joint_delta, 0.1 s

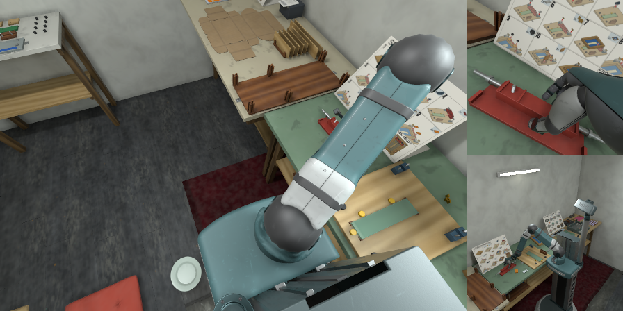R joints 62 45 114 -20 29, 351 -483 17, 32 3 -95, 9 -100 0, 28, tips 15 18 124, 15 76 125, 6 44 74. Torso joints 695. Base. Camera 2 149 766, 47 -18 -87, -35 -94 0

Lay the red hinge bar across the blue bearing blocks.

R498508495496500501t501500500i500499500m500500500 B500500500
